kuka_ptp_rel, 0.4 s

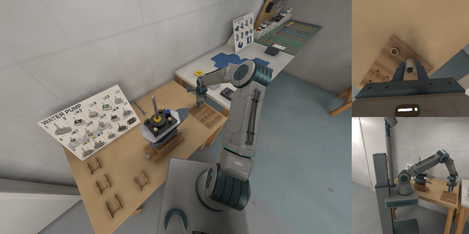R joints 12 56 31 88 -35 46 -64, 631 82 33, 0 0 -100, 99 11 0, 31. Torso joints 464. Base. Head 9 55. Camera -5 161 740, 57 9 -82, 15 -99 0

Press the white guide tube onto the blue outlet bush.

PTP_REL {A1 0.17, A2 -0.45, A3 0.20, A4 0.15, A5 0.20, A6 0.31, A7 -0.15}
GRIP(12.8)
